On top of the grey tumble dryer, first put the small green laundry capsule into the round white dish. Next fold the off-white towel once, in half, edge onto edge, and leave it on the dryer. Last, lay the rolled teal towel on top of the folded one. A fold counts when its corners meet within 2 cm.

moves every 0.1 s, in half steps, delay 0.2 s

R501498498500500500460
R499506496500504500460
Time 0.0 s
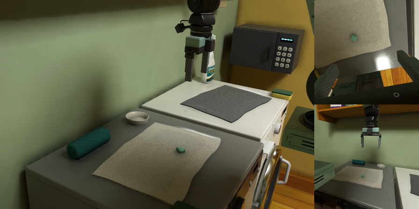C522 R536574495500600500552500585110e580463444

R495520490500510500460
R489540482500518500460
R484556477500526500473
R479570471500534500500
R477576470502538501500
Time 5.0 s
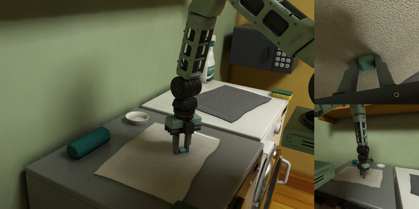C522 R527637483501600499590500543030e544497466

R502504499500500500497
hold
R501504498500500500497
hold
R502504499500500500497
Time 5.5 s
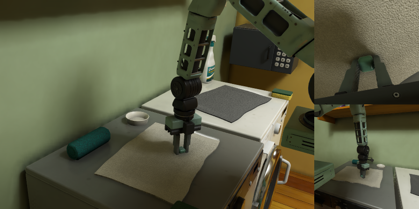C522 R527637483500600499590500543025e544497466

hold
hold
R502504499499500498497
hold
hold
hold
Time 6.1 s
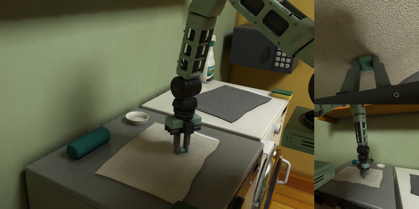C522 R527637483501600498590500543023e544497466

R501488496
R501472496
R501462498
R502464499
R501476498
hold
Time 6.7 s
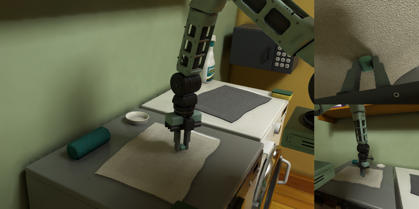C522 R527633483501600498590500543022e546493463

hold
hold
R502476501
R498452506
R482432526
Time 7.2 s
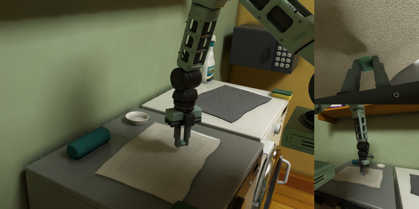C522 R527630483501600498590500543022e547491462

R465430548
R449448575502500501500
R440472591
R435490600
R433494599
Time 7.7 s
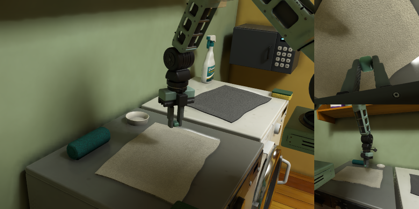C522 R518616496501600499590499543022e550488461

R431494599501500502500
R431494601
R434494597
R434494597
R436494596
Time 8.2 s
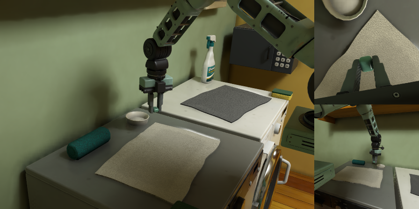C522 R501615521501600499590500543022e544503471

R441494587
R455494568504500501500
R467494547
R483494522
R493496508
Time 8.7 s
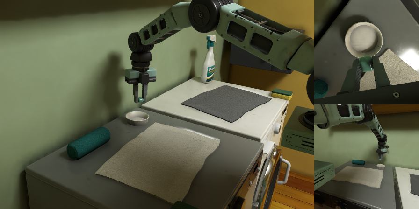C522 R488615540501600500590499543022e540524481

hold
hold
hold
R501516498
R501534498
R502552499
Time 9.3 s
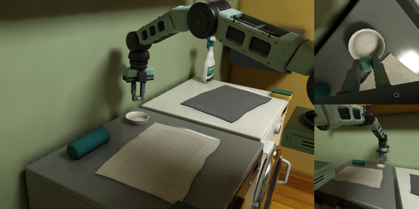C522 R487615542500600500590500543022e540526481

R502556499
R502560499
R502558499
R502550499
R502540499500500500522
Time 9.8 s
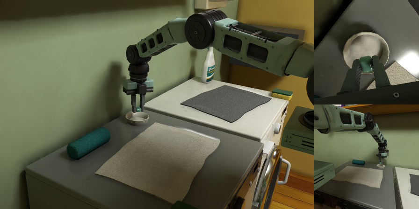C522 R487631542500600500590500543022e538536483

R501520498
hold
hold
hold
hold
